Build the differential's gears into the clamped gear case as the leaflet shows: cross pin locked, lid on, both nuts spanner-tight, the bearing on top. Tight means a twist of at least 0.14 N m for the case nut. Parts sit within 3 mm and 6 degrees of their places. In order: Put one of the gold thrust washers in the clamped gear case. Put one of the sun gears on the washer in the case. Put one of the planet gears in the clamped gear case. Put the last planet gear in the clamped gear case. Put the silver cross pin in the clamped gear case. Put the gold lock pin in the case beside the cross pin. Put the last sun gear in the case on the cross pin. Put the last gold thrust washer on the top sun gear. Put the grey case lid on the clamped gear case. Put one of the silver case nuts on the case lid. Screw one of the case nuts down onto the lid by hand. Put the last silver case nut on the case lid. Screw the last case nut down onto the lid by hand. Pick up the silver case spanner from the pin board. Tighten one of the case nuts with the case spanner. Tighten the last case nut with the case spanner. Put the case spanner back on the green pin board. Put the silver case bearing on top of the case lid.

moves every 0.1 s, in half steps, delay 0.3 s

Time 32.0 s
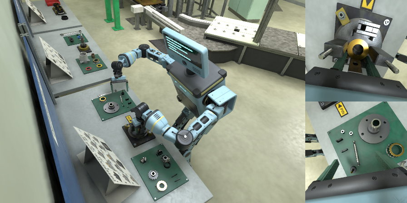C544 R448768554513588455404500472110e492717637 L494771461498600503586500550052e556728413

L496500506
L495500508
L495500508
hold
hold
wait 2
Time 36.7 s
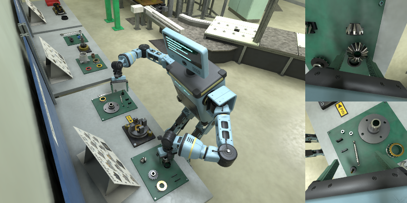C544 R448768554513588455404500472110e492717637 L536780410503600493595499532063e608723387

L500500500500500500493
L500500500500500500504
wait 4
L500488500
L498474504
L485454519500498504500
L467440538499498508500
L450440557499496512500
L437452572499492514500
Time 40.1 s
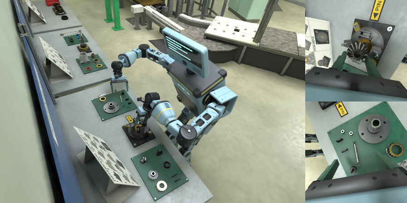C544 R448768554513588455404500472110e492717637 L492754462466593484580537547056e558714410

L500516500516500475500
L502512502518500469500
L502510502520500467500
L500510502518500471500
L500514500511500483500
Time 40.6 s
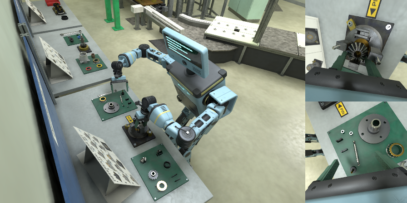C544 R448768554513588455404500472110e492717637 L493762462478597491584523549056e557719411

L502518500
L502520500
L500518500
L500512500
hold
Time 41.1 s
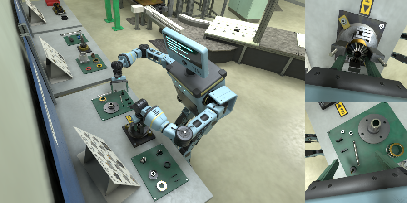C544 R448768554513588455404500472110e492717637 L493766463498600503586500550056e554721414

hold
L500502500500500498510
L500502500500500498505
hold
hold
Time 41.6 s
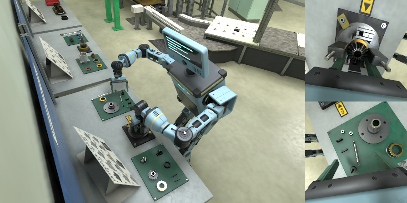C544 R448768554513588455404500472110e492717637 L493768463498600503586500550056e555723414

hold
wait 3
L500476500
L500454500
L500444500
L502446500
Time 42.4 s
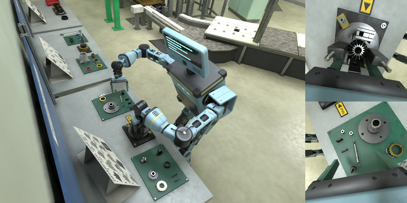C544 R448768554513588455404500472110e492717637 L493769463499600503586499550061e554723414

L500444500
L498446502500500500467e496456502
L493452512e487454511
L487468521496500498460e482460523
L484498525496500498460e480480527
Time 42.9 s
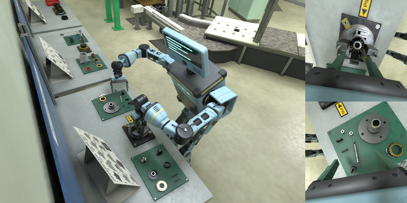C544 R448768554513588455404500472110e492717637 L493755463499600503586499550061e553716414

L486522523496500500470
L493538512
L498534502500500500500
L500538500
L500542500
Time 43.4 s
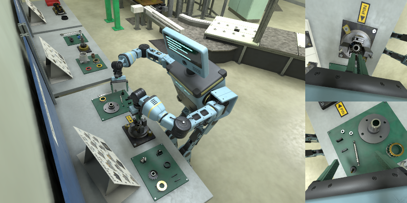C544 R448768555513588455404500472110e492717637 L490750468500600500586500550001e549708419

L500542500
L500538500
L500526500
L500514500
L500510500
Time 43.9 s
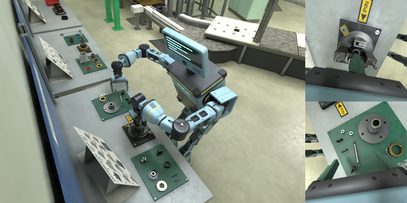C544 R448768554513588455404500472110e492717637 L490761468500600500586500550000e549714419

L500508500
L502504498
L504506494
L505506492
L505506490
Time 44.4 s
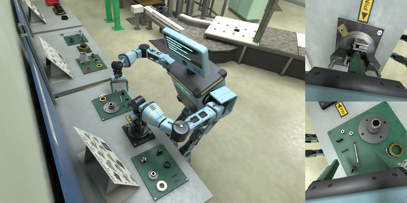C544 R448768554513588455404500472110e492717637 L490765468500600501586500550000e550716419

L502506494
hold
L500490502
L498476502
L498468504
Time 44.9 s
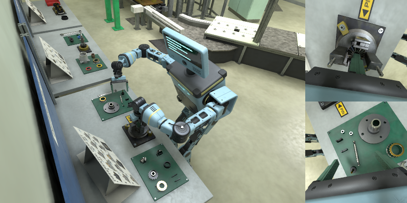C544 R448768554513588455404500472110e492717637 L491766467500600501586500550000e551717417

L500470504
L500482502
hold
hold
hold
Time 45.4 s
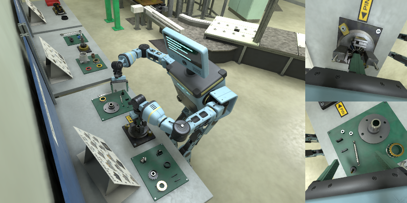C544 R448768554513588455404500472110e492717637 L490761467500600501586500550000e550714418

hold
L500482500
L500464500
L500456500
L502460496500500500512
L517466479
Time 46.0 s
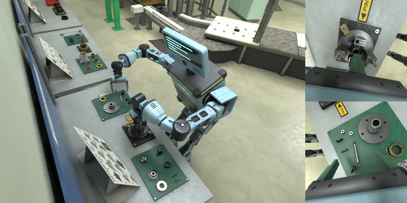C544 R448768554513588455404500472110e492717637 L490757467500600500586500550000e550713418

L537478458500500500525
L552504437
L561530428500500500511
L565544424
L565544424500500498508
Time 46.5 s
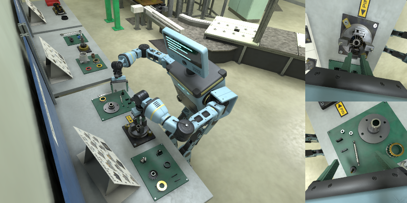C544 R448768554513588455404500472110e492717637 L495749461499600500586500550025e553708414

L565542424
L565544422500500498508
L565544424
L563540428498500500504
L550532441
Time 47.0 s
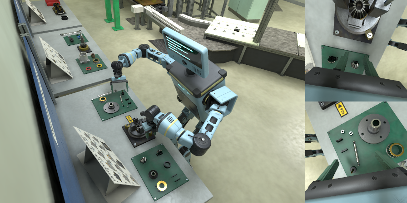C544 R448768554513588455404500472110e492717637 L513760440500600501586500550051e574715397

L535524458
L520514477
hold
hold
hold
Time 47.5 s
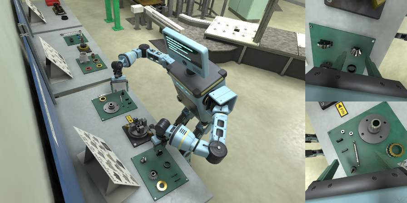C544 R448768554513588455404500472110e492717637 L526769425500600500586500550056e594720389

hold
L500524500e500502500
L498546500
L500546500
L500534500
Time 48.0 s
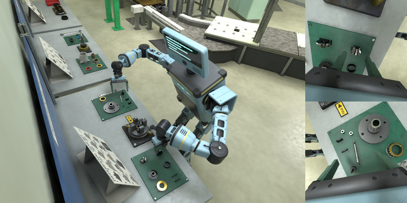C544 R448768554513588455404500472110e492717637 L526770424500600500586500550056e595720389

L500518500
hold
hold
L500498500500500500460
L500500500500500500460
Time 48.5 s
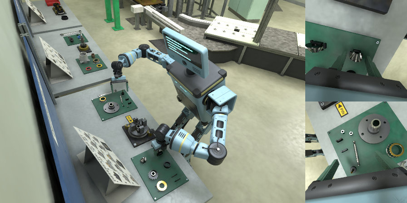C544 R448768554513588455404500472110e492717637 L526779424500600500586500550056e595723389

L500500500500500500460
L500500500500500500462
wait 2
L500486500
L498470502
L487452515
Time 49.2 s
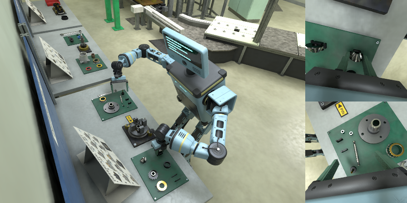C544 R448768554513588455404500472110e492717637 L526779424500600500586500550038e595723389

L474444530
L457446547
L446452559502500500500
L442452564
L442452564
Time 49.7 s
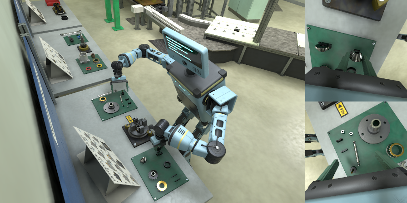C544 R448768554513588455404500472110e492717637 L523770428500600500586500550038e591720390

L444454564e425470541
L444456564
L442462566
L440470566502500502500
L446480559
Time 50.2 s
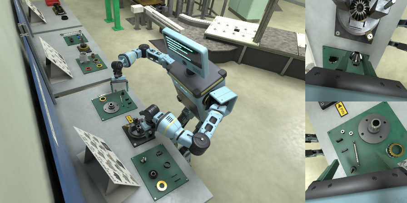C544 R448768554513588455404500472110e492717637 L508757444500600501586500550038e571714399

L459492545
L478498525
hold
hold
hold
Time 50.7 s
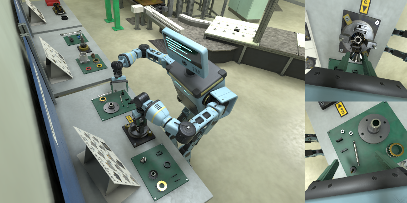C544 R448768554513588455404500472110e492717637 L494750460500600501586500550038e555709413

hold
hold
L500522500
L500544500
L502554500
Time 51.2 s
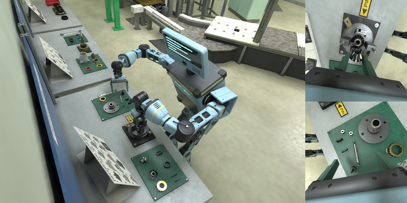C544 R448768554513588455404500472110e492717637 L493750461499600501586500550038e554709413

L502548498
L502538498
L502526496
L500512498
hold
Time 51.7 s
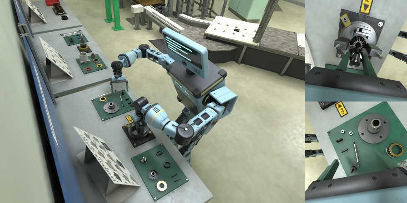C544 R448768554513588455404500472110e492717637 L494762461500600501586500550038e554715413

hold
hold
L500500500500500500510
hold
hold
hold
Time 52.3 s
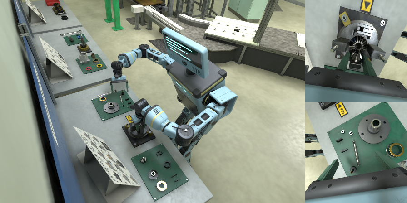C544 R448768554513588455404500472110e492717637 L494764461499600501586500550038e555717412

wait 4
L500486500
L500472500
L500464500
L500466496
L504466476
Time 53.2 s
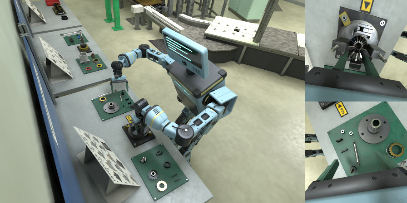C544 R448768554513588455404500472110e492717637 L494763461499600501586500550048e555716412

L507472450500500500503
L511492427
L514514411498500498504
L514530407
L512534409
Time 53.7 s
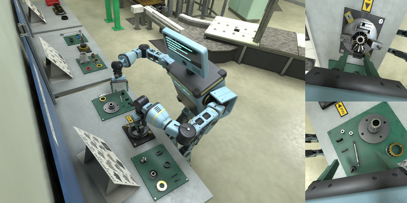C544 R448768555513588455404500472110e492717637 L494754456499600501586500550049e557712410

L514536409
L514536411500500500503
L514536411
L512534417498500500500
L508528432
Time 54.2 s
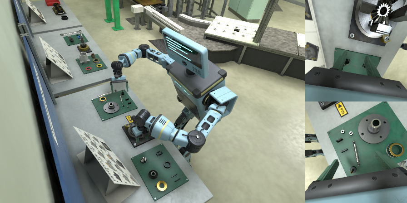C544 R448768554513588455404500472110e492717637 L498761431500600501587500550053e569715400

L507520454
L504508476
L501502492
L500500500
hold
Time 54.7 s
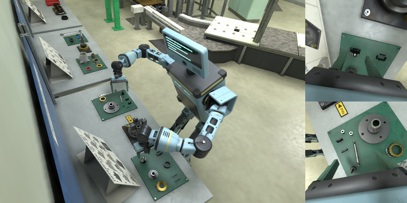C544 R448768554513588455404500472110e492717637 L500769412500600500586500550056e576719396

hold
L500526500
L500548502e500514502
L500550502
L498532500
L500518500
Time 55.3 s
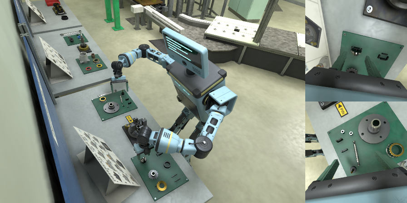C544 R448768554513588455404500472110e492717637 L501771411500600500586500550056e577720396

hold
hold
L500500500500500500460
L500500500500500500460
L500500500500500500460
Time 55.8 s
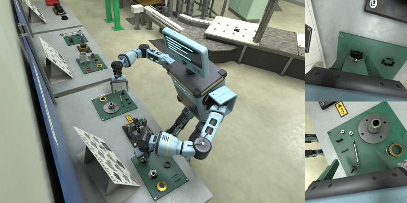C544 R448768554513588455404500472110e492717637 L501779411500600500586500550056e577722396

L500500500500500500461
hold
hold
L500486500
L500468504
L495452522
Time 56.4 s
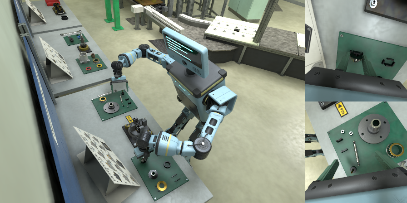C544 R448768554513588455404500472110e492717637 L501779411500600500586500550038e577722396

L489442543
L484442567
L481448581
L480452589
L480452589
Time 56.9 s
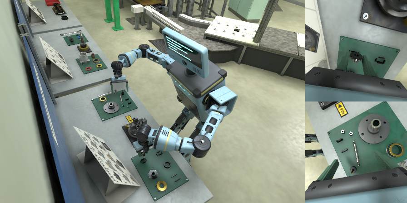C544 R448768554513588455404500472110e492717637 L499768417500600500586500550038e575719397

L480454591498500500500
L478454591
L478458593
L478468595
L478480597500500498500
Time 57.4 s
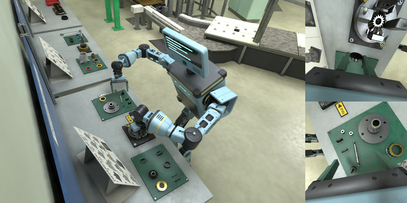C544 R448768554513588455404500472110e492717637 L494755441500600499586501550038e563713405

L478490597
L481500583
L486506563
L492506536
hold
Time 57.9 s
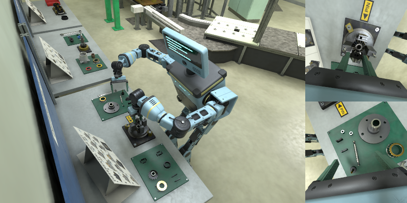C544 R448768554513588455404500472110e492717637 L488749467501600498586500550038e549708420

hold
hold
hold
L500522500
L498544500
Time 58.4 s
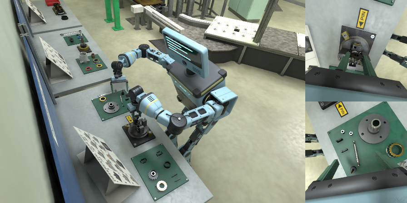C544 R448768554513588455404500472110e492717637 L487750473501600499586500550038e545708425

L498554498
L500550500
L500538502
L500524502
L498512502
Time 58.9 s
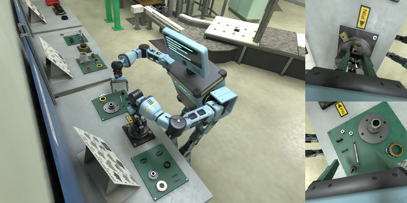C544 R448768554513588455404500472110e492717637 L486759473501600499586500550038e545713425

hold
L500500500
hold
L500500500500500500510
L500500500
hold
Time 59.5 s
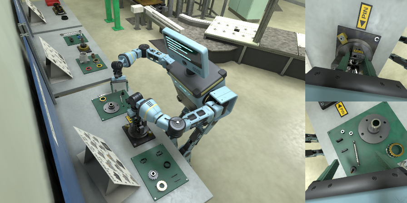C544 R448768554513588455404500472110e492717637 L486764474501600499586500550038e545716425

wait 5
R500506502500500500473
R500512502500500500460
R500518504500500500460
R500526502500500500460
R500540500500500500460
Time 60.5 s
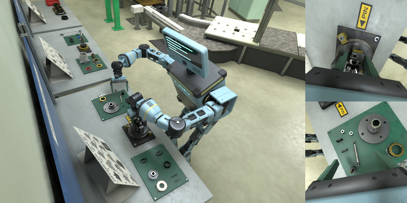C544 R448769555513588455404500472106e493717637 L486764474501600499586500550048e545716425

R502552498500500500471
R502548498
R500534498
R500516500
hold
